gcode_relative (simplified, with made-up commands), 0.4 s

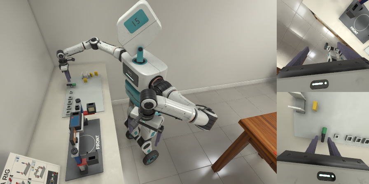R 477 -578 113, 0 0 -100, 30 95 0, 42. L 316 416 348, 0 0 -100, 48 -88 0, 128. Base. Camera 572 711 989, -43 -61 -67, -84 55 4

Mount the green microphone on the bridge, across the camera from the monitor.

T1 G91 G1 X0.5 Y-1.9 Z-12.9 A-0.1 B-0.2 C-1.1 S42.0
